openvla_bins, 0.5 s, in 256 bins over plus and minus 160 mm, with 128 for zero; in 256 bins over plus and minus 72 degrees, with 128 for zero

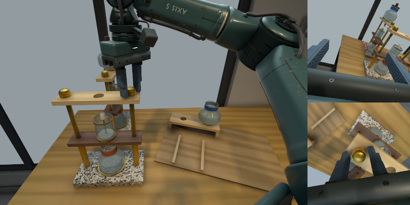R -60 -33 391, 0 88 48, -63 38 -68, 36. L -417 120 186, 8 -41 91, 98 -11 -14, 110. Base. Head -28 29. Camera 463, 0 -88 -48

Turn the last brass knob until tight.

128 129 128 128 123 126 65 128 128 128 128 128 128 255 128 128 128 128 128
